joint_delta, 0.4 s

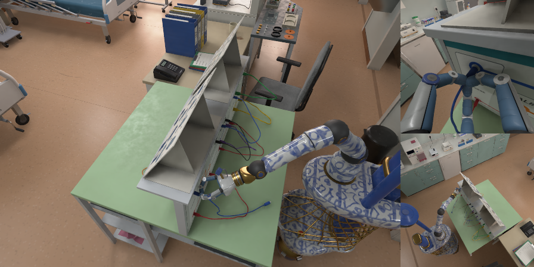R joints -40 38 -3 79 28 -7 104, 676 470 270, 78 53 -35, 26 -77 -58, 0, tips 0 -9 133, 4 3 130, -9 5 134. Torso joints 468. Base. Camera 518 918 1185, 22 -62 -75, -94 -33 0

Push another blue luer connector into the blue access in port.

R504519493470504516499502t500515488i488492489m520488483 B500500500
